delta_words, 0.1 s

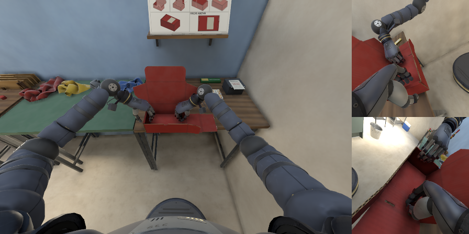R 36 539 455, 1 100 1, -100 1 2, 0, tips 13 40 122, 20 51 123, 5 51 124, -12 49 121, -27 51 109. L -163 479 404, 2 100 -7, -99 1 -14, 38, tips 15 -20 124, 21 -73 126, 4 -73 125, -13 -74 121, -27 -75 109. Base. Head 1 49. Camera 1425, 0 75 66, 100 0 0

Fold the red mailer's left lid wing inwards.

R left 1 down 13 near 1 tipnear 1t502508497i500498499m500498500r500500500l500500500 L left 18 up 40 away 13 tipaway 3 ccw 3 tipleft 1t500500500i500501499m500500500r500500500l500500500 B500500500 E499500
